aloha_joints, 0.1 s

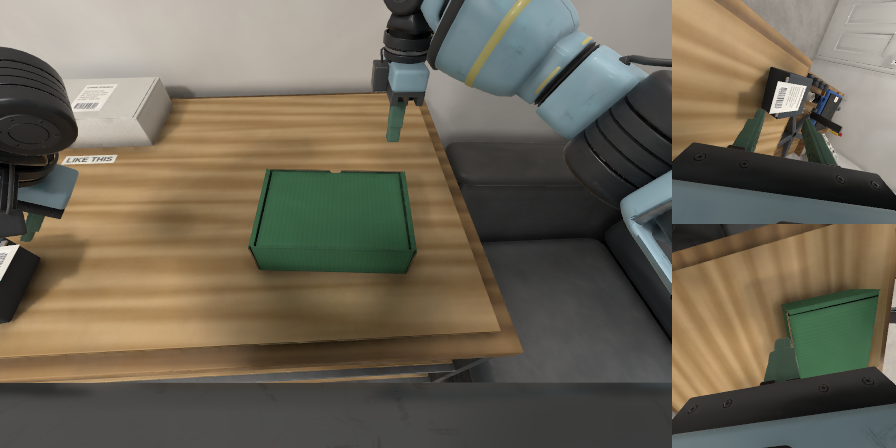R joints 114 10 -72 55 83 -108 -46, 611 -100 962, -14 0 -99, -99 -1 14, 0. L joints 150 57 -128 120 84 -115 69, 402 435 983, -17 69 -70, -17 68 71, 52. Torso joints 392. Base. Head 0 55. Camera 191 0 1285, 57 0 -82, 0 -100 0
[2.621, 0.996, -2.238, 2.096, 1.463, -2.014, 1.196, 0.47, 1.997, 0.182, -1.263, 0.959, 1.454, -1.878, -0.811, 0.00, 0.392, 0.000, 0.000, 0.000, 0.000, 0.959]

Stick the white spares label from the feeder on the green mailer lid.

[2.581, 1.013, -2.314, 2.138, 1.320, -1.991, 1.165, 0.47, 1.997, 0.183, -1.263, 0.959, 1.454, -1.879, -0.811, 0.00, 0.392, 0.000, 0.000, 0.000, -0.003, 0.959]
